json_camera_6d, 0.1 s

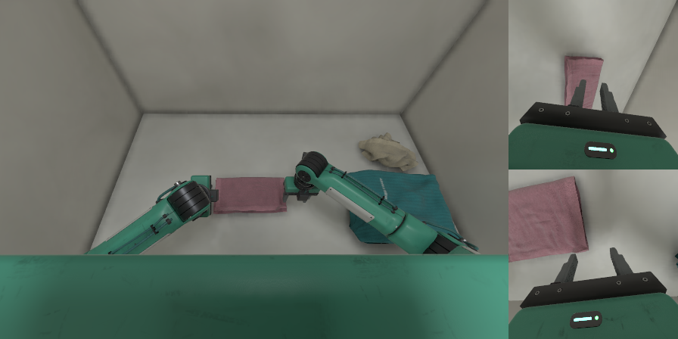R 148 107 797, -7 54 84, 100 2 7, 64. L -146 73 697, -1 2 100, 0 -100 1, 28. Base. Head 0 57. Camera 1637, 0 -54 -84
{"right": {"position": [0.148, 0.107, 0.797], "rotation": [-0.021, -0.839, 0.543, 0.997, 0.022, 0.073], "gripper": 0.064}, "left": {"position": [-0.146, 0.073, 0.697], "rotation": [-1.000, 0.003, -0.006, -0.003, -1.000, 0.015], "gripper": 0.028}, "base": [0.000, 0.000, 0.000], "head": [-0.001, 1.000]}

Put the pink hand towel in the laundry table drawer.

{"right": {"position": [0.121, 0.085, 0.828], "rotation": [-0.013, -0.839, 0.544, 0.996, 0.039, 0.083], "gripper": 0.064}, "left": {"position": [-0.146, 0.073, 0.697], "rotation": [-1.000, 0.003, -0.006, -0.004, -1.000, 0.015], "gripper": 0.028}, "base": [0.000, 0.000, 0.000], "head": [-0.003, 1.000]}
